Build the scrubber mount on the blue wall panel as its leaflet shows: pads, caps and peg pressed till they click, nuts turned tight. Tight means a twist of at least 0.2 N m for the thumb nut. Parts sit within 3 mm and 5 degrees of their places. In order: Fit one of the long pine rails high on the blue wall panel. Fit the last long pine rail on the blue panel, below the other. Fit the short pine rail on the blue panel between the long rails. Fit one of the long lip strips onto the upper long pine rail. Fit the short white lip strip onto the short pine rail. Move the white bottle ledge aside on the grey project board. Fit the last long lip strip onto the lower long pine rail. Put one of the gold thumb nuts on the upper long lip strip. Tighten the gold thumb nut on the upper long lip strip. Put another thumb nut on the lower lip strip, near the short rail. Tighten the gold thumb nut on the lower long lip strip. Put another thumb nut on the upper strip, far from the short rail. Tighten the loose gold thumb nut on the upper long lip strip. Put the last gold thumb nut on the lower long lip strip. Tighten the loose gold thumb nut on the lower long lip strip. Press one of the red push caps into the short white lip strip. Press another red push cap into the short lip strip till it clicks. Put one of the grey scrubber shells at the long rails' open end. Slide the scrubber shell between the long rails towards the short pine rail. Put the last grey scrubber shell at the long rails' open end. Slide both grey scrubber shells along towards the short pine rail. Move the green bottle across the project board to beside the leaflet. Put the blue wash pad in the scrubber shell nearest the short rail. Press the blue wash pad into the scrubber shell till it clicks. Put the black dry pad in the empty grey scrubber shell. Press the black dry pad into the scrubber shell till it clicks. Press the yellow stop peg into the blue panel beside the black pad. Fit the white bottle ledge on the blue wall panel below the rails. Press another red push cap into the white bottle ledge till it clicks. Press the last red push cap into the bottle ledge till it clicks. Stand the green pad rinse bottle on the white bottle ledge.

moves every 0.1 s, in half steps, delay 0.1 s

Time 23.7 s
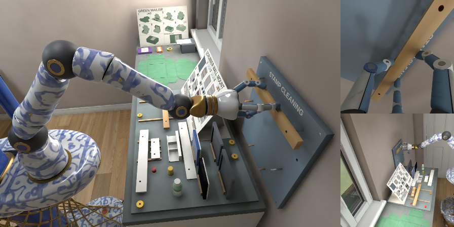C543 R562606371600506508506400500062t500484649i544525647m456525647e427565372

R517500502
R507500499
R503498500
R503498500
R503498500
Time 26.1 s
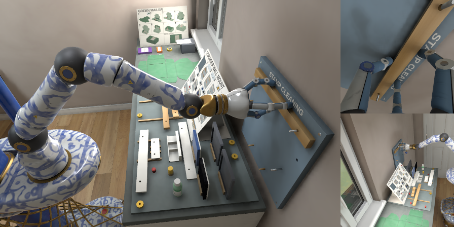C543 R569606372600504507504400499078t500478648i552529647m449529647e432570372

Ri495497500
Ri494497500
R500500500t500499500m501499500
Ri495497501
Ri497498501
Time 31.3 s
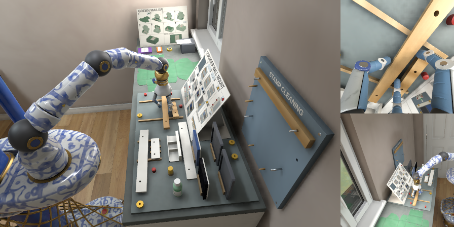C543 R480695478500600500600500508073t500475646i547527646m453527647e426598426

Rt500506501i497498500m503499500
hold
R499500498t500506500
Rt500508499
Rt500508498
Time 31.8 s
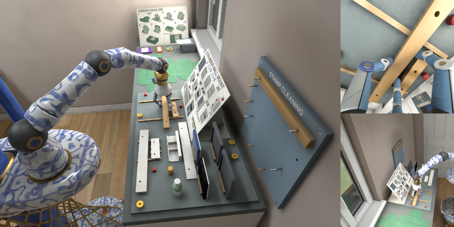C543 R479694478500600500600500508066t500481647i545526646m455526647e426597426

Rt500507499i498499500
Rt500507499m501498499
Rt500507499i497496500m502495499
Rt500509498i497495501m502494499
Ri496493500m502492499
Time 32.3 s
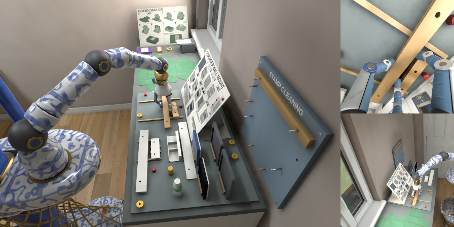C543 R479694478500600500600500508063t500485648i544527646m456527646e426597426

Ri497491500m503491500
hold
R500498500
R500482500
R500462500502500499500
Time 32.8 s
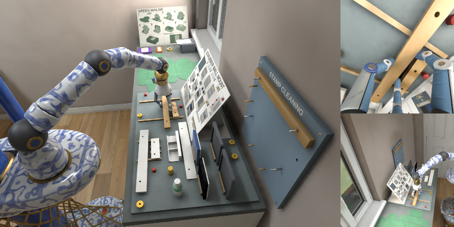C543 R480693478500600500600500508062t500484649i544525647m456525647e426597426

R500446497508500491500
R501438492515500480500
R500430482520498473500
R503424472521498469500
R509426461521496469500
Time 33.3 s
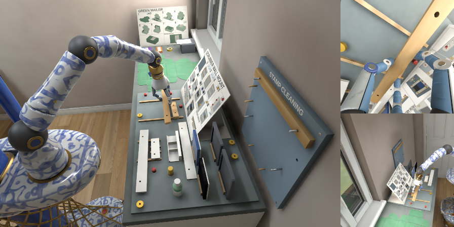C543 R481676475518597514598481508062t500484649i544525647m456525647e417576417

R512430451520494468500
R517436439519494466500
R521440431518494465500
R524444423515494464500
R529448416512494464500
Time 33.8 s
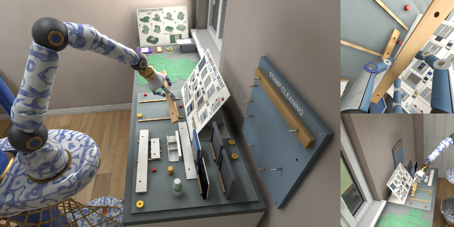C543 R486661461543585531588453507062t500484649i544525647m456525647e407561403

R535454407509496464500
R538460401508498465500
R541466402505498465500
R544472402500500466500
R545476401499504467500
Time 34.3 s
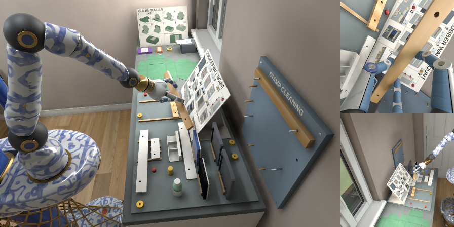C543 R496649437566565538568427506062t500484650i544525647m456525647e402553385

R548480398500506469500
R551484401500506469500
R555488400497508468500
R556492402496510470500
R559494405497512471500
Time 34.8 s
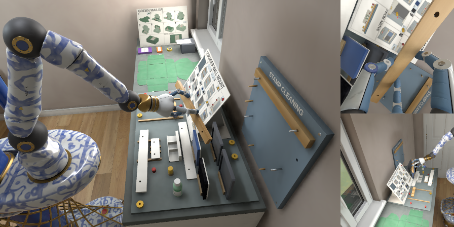C543 R511644408585542533543410504062t500484650i544525647m456525647e408554378

R563498407497514471500
R567502408497516471500
R571506413498516473500e570544500
R576508419500516474500e574552501
R584512428500516474500
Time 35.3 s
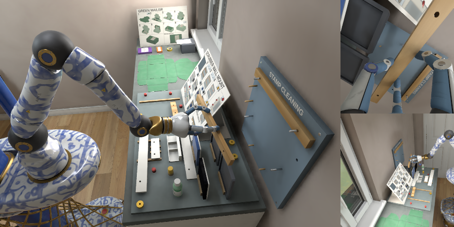C543 R530644384596520520520402502062t500484650i544525647m456525647e425563377

R590516436500516474500
R596520452501516476500
R595522471502514480500
R578516490501510489500
R557508500501506494500
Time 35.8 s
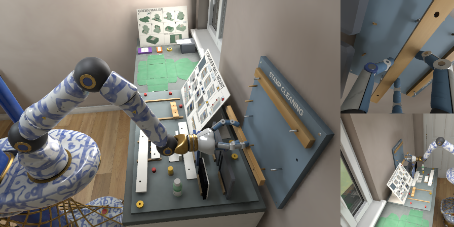C543 R554648372600502509502400500062t500484650i544525647m456525647e442582376

R528502503500502497500
hold
hold
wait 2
R501500502
hold
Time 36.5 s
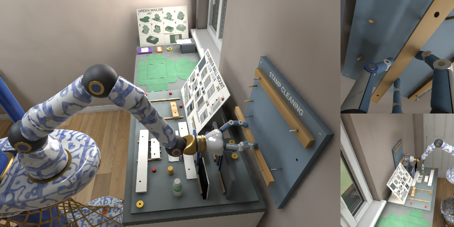C543 R558649373600501508501400500062t500484650i544525647m456525647e444585377

hold
hold
R504500502499498506500
R510500502500498510500
R511498501500498510500
R510498500501500507500
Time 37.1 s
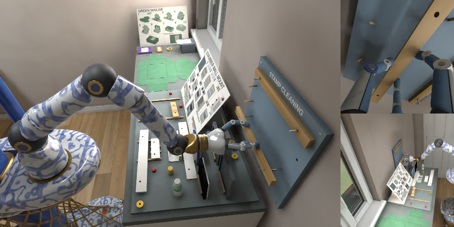C543 R559649373599505509505400500062t500484650i544525647m456525647e444584376

R510498500
R511500501
hold
hold
hold
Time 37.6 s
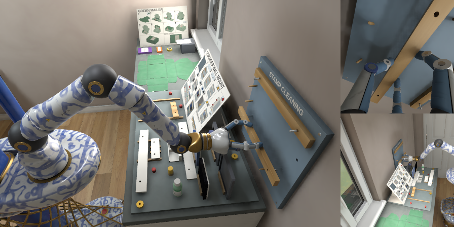C543 R561649373599507509507400500062t500484650i544525647m456525647e444584376

hold
R510498500498500501500
R518500500
R516500500
R508498501
R506498501i500500499m500501500
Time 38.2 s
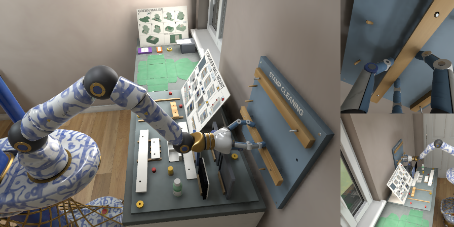C543 R564649373599508509508400501062t500484650i544525647m456525647e445586376

R503498500i500501499
hold
R500496500i500498499m501498500
R500496500i500495500m501495501
Ri499493500m502493500
R500498500
hold
Ri499498501m500498499
Ri499497501
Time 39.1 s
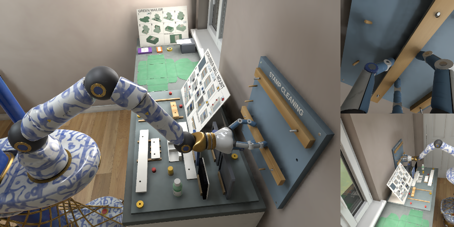C543 R565649373599508509508400501063t500485649i544527647m456527646e445586376

R502498499i499496502m501496500
R508498501i499494502m501495500
R514498501i498493501m502493501
R518498500i498492499m502493500
R518498500501498502500
hold
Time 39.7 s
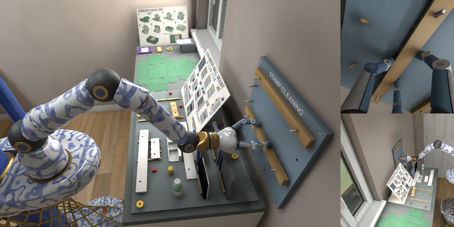C543 R568649373599508509508400501062t500484649i544526648m456526647e446588376

R501500502500500500500
R501500502i500501499m501495500
Rm501496500
Rt500496499i502502499m498501500
Ri504501500m496502500
Rt500496499i505500500m495502500
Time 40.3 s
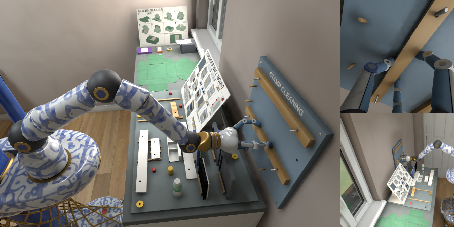C543 R569649373599508509508400501064t500484649i544527646m456526646e447589375

Rt500496499i502499501m495502500
Rt500495499i499499500m496502500
Rt500492501i498499501
Rt500493501m500500501
Ri499500500m503499501
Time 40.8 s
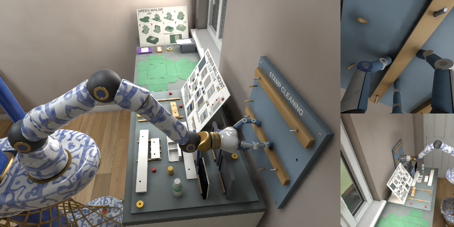C543 R569649374599508509508400500074t500474648i547526647m452527646e446589376

Ri498500500m505498501
Ri499500500m507497500
Rm508496500
Rm507497499
Rm504498499
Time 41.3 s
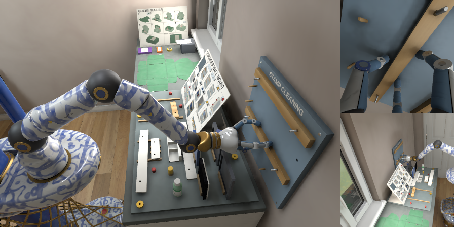C543 R569649373599508509508400500072t500471649i545526647m457525647e446589375

R498500501m499500499
R483500498m494501500
R466500497500500503500m490502500
R465498498499500511500m489501500
R470498501497502521500t500502499m495501500
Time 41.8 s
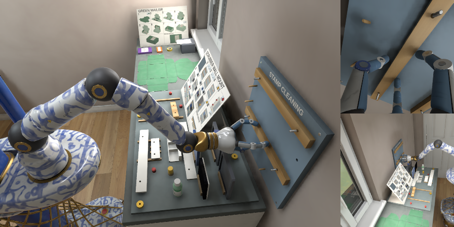C543 R564649373599510509510401501074t500471649i545526647m453526646e444584375

R467496504494502531500t500503499i501501500m501501501
R458496506494502536500t500504498i501501499m504501500
R451496512494502536500
R445496522493502539500m502500500
R441496533493502539500i501500500
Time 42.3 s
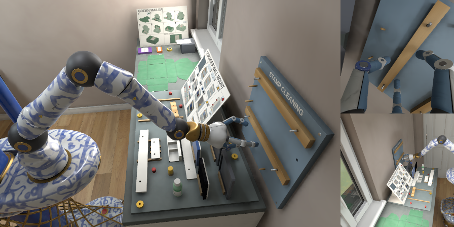C543 R555649375594534507534406504073t500474647i546527647m453527646e435573376

R439496542493502539500
R436500555493502539500
R435500566492502540500
R434502577493502539500
R436504586495502538500
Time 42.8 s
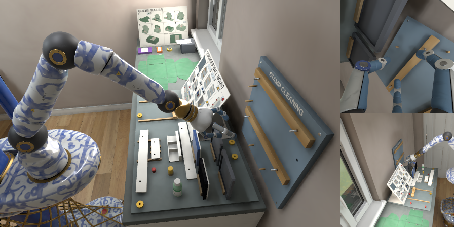C543 R538650387576564502564424509073t500475647i547527647m453527647e423563382

R439506592494502536500
R440508594495500535500
R444510595495500532500
R448512597496500529500e503514532
R452514602496500527500
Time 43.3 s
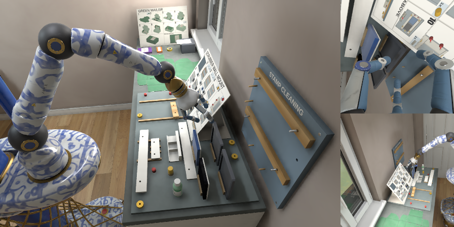C543 R521652410553585498584447511073t500475647i547527647m453527647e417562393

R453514601498502525500
R453518601498502525500
R455522599496500524500
R458526600498500523500
R461528600498500523500
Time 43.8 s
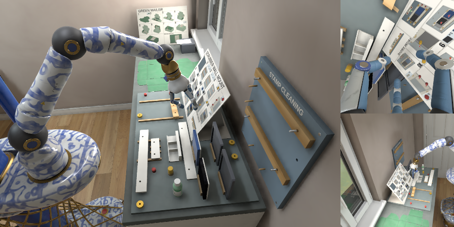C543 R508657436532594495594468512073t500475647i547527647m453527647e420569404

R462532599499500521500
R464540597499500521500
R466548590498500520500
R469558585498500520500
R478572567500500518500
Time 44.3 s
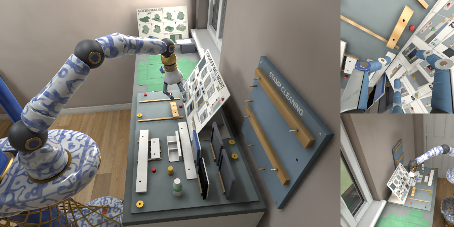C543 R497666462513599492598488512073t500475647i547527647m453527647e426585417

R484582550500500518500
R493572526
R499554508501500504500
R499528498
R500510497
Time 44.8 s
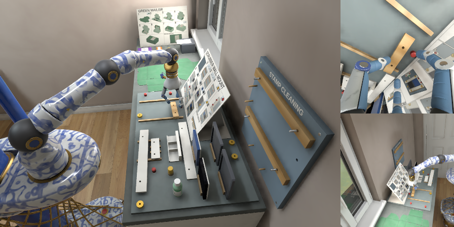C543 R492685473501600491599500512073t500475647i547527647m453527647e433608425

hold
hold
hold
hold
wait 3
R500516497
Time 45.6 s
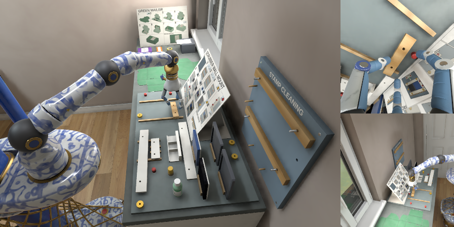C543 R493686473501600492599500512073t500475647i547527647m453527647e433607425

R501534494500498503500
R502540496
R500534497
R500524497
R500518497
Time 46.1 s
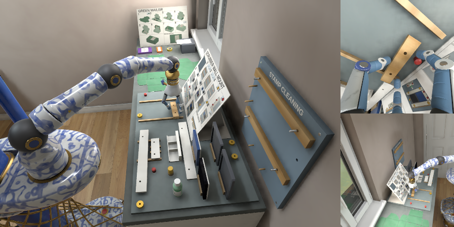C543 R493694472500600491599501513073t500475647i547527647m453527647e434611425

R502510499
R500504500
hold
hold
Rt500506501i497498500m503498500
hold
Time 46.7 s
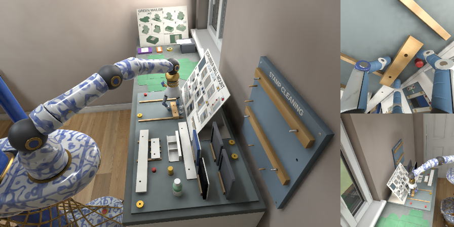C543 R493696472500600491599501513073t500475647i547527647m453527647e434612425

Rt500507500
Rt500509498
Rt500510497i499500500
Rt500509498i498499500
Rt500509498m501497500
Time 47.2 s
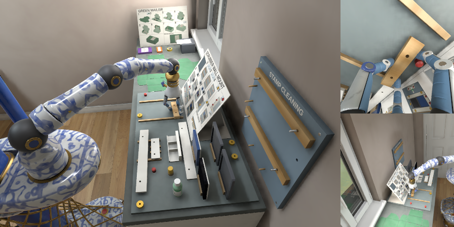C543 R493696472500600491599501513064t500485647i544527647m456527647e434612425

Rt500509498i497495500m502495500
Rt500510496i497493500m502493500
Ri497491500m503491500
Ri496490499m504490500
hold
R500496500
R500480500
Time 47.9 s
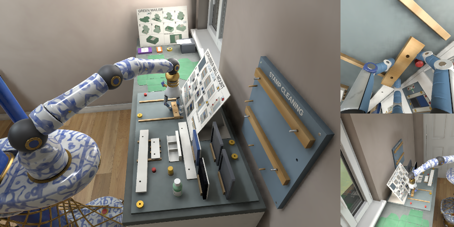C543 R493696472500600491599501513062t500485648i544526646m456526647e434612425

R499460498
R502440490500502497500
R506424482502504496500
R513412466504508492500
R521408449505512488500
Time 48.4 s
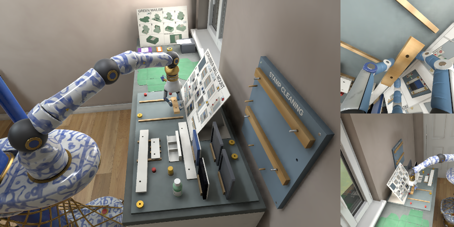C543 R494684470502600492599499512062t500485648i544526646m456526647e432603423

R527410439509516485500
R532418432510518481500
R534424428513522479500
R532430429515524477500
R534438431517524476500
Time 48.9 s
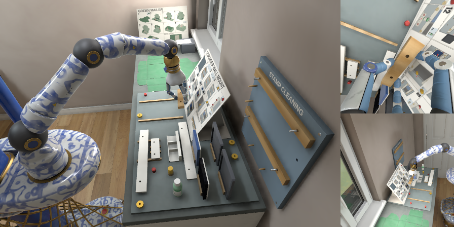C543 R501662455516599500599484496062t500485648i544526646m456526647e426579411

R533446436517522476500
R533452442518522475500
R532458448519522476500
R529462450519522476500
R530466452521522478500
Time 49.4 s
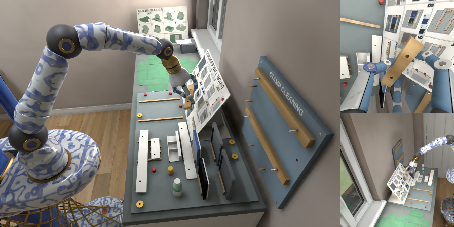C543 R512647437541591511588464469062t500485648i544526646m456526647e415562397

R530468455522522477500
R530470457522522477500
R529472460522522477500
R528474461522520477500
R528476464522520477500
